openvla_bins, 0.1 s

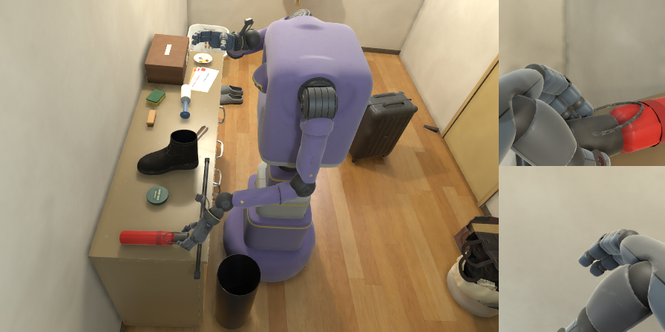R -135 -412 1171, -31 59 -75, -94 -31 14, 83, tips 17 -11 104, 26 92 107, 7 92 107. L -238 261 1257, -76 40 52, 7 -74 67, 37, tips 18 -10 105, 26 -62 106, 7 -62 106. Camera 1985, 11 -66 -75

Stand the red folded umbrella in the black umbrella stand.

128 128 128 128 128 128 255 128 128 128 128 128 128 128 128 128 127 119 118 128 133 123 68 128 128 128 128 128 128 128 128 128
